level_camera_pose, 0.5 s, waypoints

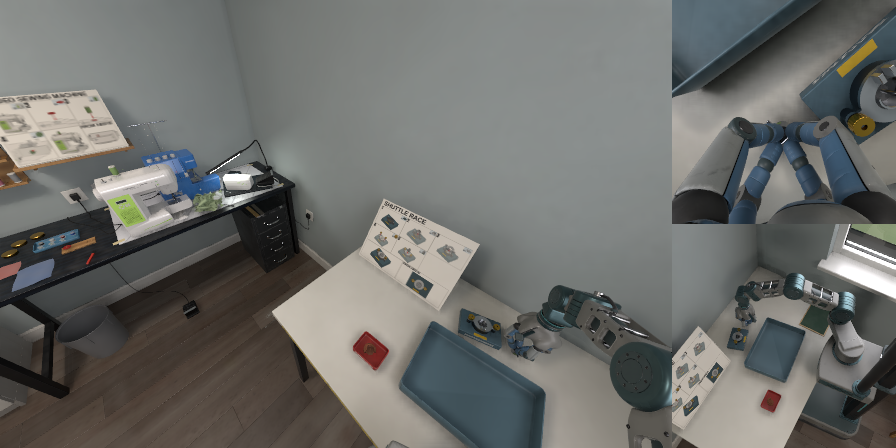R 609 780 329, 0 100 0, 45 0 89, 7, tips 0 -14 157, 16 0 158, 0 12 158, -15 0 158. Base. Camera 1564, 0 62 78, 100 0 0
R652695332500600500545500589007t500500500i500500500m500500500r500500500 B500500500

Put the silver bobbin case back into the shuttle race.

R652695332500600500545500589000t500512494i482500490m500483490r517500490
